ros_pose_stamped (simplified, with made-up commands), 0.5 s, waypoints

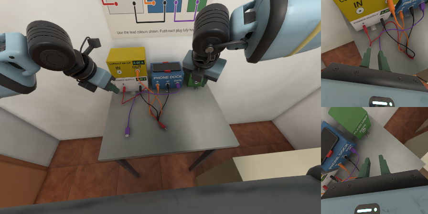R 541 -183 143, 33 -24 -91, -60 -80 -1, 26. L 547 144 128, 36 -23 -90, -55 -83 -1, 21. Base. Head -5 52. Camera 213 -7 425, 61 -5 -79, -9 -100 0
right_pose: {position: {x: 0.5414, y: -0.1829, z: 0.1431}, orientation: {x: 0.928, y: -0.310, z: 0.197, w: 0.061}}
right_gripper: {position: 0.0257}
left_pose: {position: {x: 0.5471, y: 0.1439, z: 0.1279}, orientation: {x: 0.934, y: -0.283, z: 0.210, w: 0.060}}
left_gripper: {position: 0.0215}
base: {forward: 0.0000, left: 0.0000, turn_left: 0.000}
head: {pan: -0.088, tilt: 0.906}

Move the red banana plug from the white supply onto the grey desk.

right_pose: {position: {x: 0.4446, y: -0.2280, z: 0.2014}, orientation: {x: 0.816, y: -0.551, z: 0.149, w: 0.095}}
left_pose: {position: {x: 0.6294, y: 0.1364, z: 0.0686}, orientation: {x: 0.966, y: -0.011, z: 0.259, w: -0.001}}
base: {forward: 0.0001, left: 0.0000, turn_left: 0.000}
